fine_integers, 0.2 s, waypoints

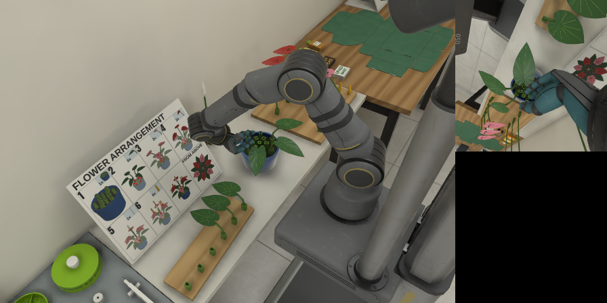R 392 -19 191, -21 -95 -22, 9 20 -97, 18, tips 13 24 105, 18 55 106, 3 55 105. Base. Camera -72 602 980, 45 -50 -74, -79 -61 -7
39166,-1883,19137,-3143,-23494,18904,1845,1272,2382,10467,1801,5501,10574,317,5472,10543,0,0,0

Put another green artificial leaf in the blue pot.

37316,5709,18384,1264,-25138,19828,1743,1234,2323,10468,1798,5494,10576,314,5484,10549,59,44,8
